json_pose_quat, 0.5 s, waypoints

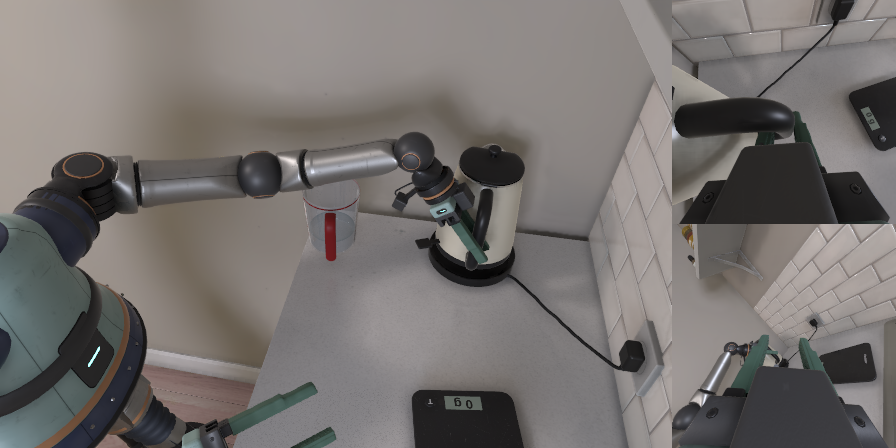R 514 -104 287, 80 60 8, 47 -53 -71, 44. L 725 327 149, 61 -14 -78, -12 -99 8, 23. Camera 598 -391 849, -14 72 -68, 98 18 -2
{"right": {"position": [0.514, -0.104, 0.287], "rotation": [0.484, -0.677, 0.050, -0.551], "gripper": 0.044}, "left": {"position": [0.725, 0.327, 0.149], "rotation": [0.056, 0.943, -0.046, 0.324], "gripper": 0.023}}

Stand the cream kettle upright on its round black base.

{"right": {"position": [0.512, -0.105, 0.287], "rotation": [0.485, -0.677, 0.050, -0.552]}, "left": {"position": [0.726, 0.328, 0.143], "rotation": [0.042, 0.943, -0.055, 0.325], "gripper": 0.000}}
